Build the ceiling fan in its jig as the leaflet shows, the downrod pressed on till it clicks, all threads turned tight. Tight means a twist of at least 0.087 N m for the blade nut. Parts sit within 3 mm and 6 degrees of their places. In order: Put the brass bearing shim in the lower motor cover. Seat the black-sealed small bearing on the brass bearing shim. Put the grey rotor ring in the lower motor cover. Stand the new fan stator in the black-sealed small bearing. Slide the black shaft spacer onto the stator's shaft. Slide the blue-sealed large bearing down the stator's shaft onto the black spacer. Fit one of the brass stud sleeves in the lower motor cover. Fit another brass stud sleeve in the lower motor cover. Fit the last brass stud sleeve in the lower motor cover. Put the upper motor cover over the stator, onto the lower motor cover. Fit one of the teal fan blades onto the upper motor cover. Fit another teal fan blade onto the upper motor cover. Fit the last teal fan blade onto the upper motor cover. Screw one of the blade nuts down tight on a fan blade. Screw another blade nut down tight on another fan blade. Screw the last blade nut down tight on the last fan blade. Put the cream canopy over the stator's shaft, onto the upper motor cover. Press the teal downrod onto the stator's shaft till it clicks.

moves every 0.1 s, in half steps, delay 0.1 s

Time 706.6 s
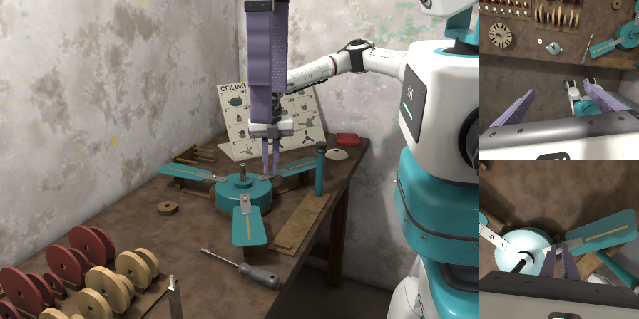C524 R522639525500600500596500529016e590556551 L510539374500600500522500597128e555496319

R500500500500384500500e496494499
R500500500500390500500
R500500500500402500500
R502502500500430498484
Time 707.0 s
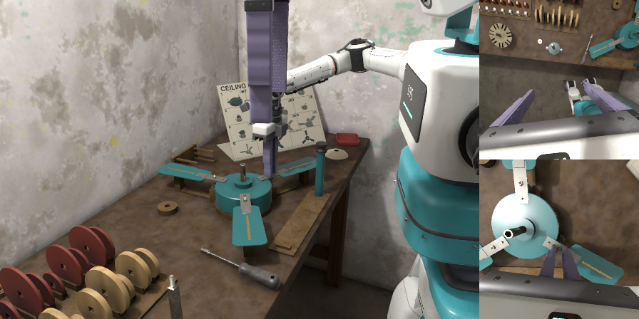C524 R521639525499600500541501591016e591556551 L510539374500600500522500597128e555496319

R500500500500468500500
hold
hold
hold
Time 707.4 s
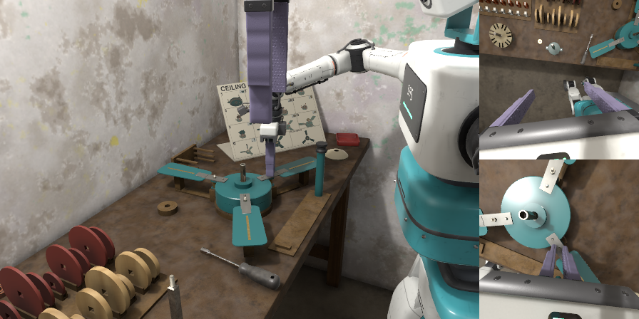C524 R522639525500600500519500598009e591556551 L510539374500600500522500597128e555496319

hold
R500500500500526500500
R500500500500574500500
R500500500500606500500
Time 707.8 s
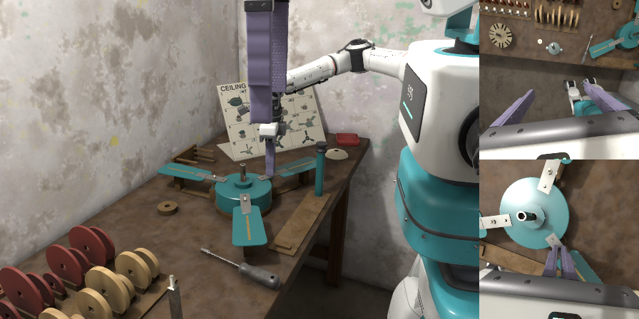C524 R522639525500600500535500594009e591556551 L510539374500600500522500597128e555496319

R500500500500614500500e496498499
R500500500500616500500
R500500500500616500500
R500500500500614500500
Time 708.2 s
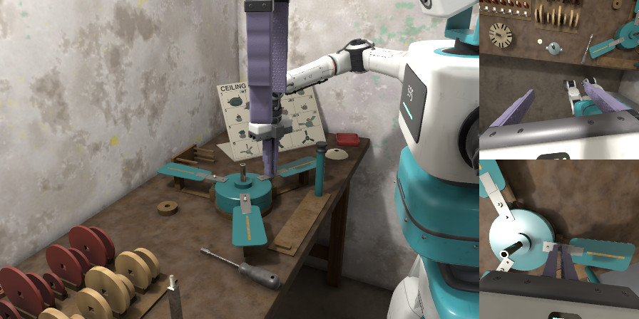C524 R522639525500600500594500533009e590556551 L510539374500600500522500598128e555496319

R500500500500614500500e498498500
R502500500500616500500
R502500500500616500500
R502500500500616500500
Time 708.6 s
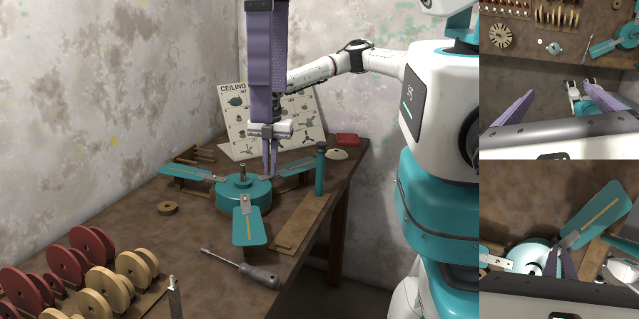C524 R521639525500600500585500448009e590557551 L510539374500600500522500597128e555496319

R502500500500616500500e500500500
R502500500500616500500
R502500500500616500500
R502500500500616500500e500500500
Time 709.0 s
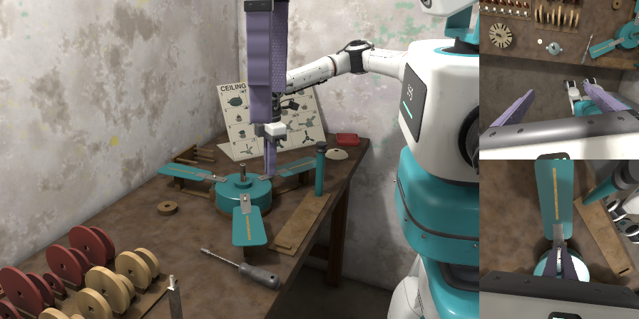C524 R521639525500600500502500400009e590557551 L510539374500600500522500598128e555496319

R502500498500614500500
R502500498500614500500
R502500498500616500500
R502500498500616500500e498498500
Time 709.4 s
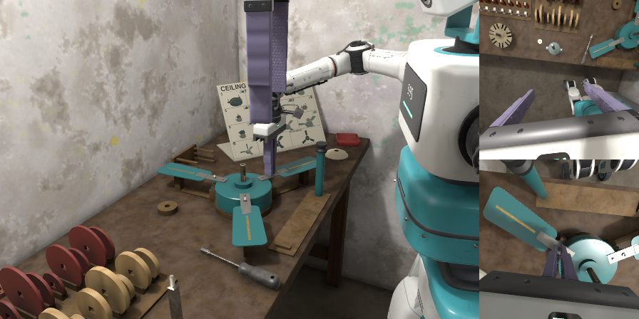C524 R521639526500600500431500428009e591558551 L510539374500600500522500598128e555496319

R502500498500616500500
R502500498498616500500
R500500498498614500500
R500500498500614500500e496498499
